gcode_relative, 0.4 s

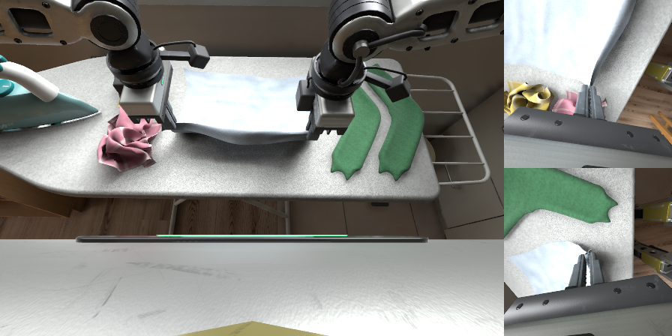R 347 -114 944, 0 0 -100, -100 0 0, 8. L 366 157 945, 0 -1 -100, -100 0 0, 2. Base. Head 0 66. Camera 100 0 1326, 41 0 -91, 0 -100 0

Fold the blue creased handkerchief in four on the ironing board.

T1 G91 G1 X5.8 Y-0.8 Z7.0 A0.0 B0.2 C0.0 S6.1
T2 G91 G1 X5.6 Y0.0 Z8.0 A0.0 B0.0 C0.0 S0.0
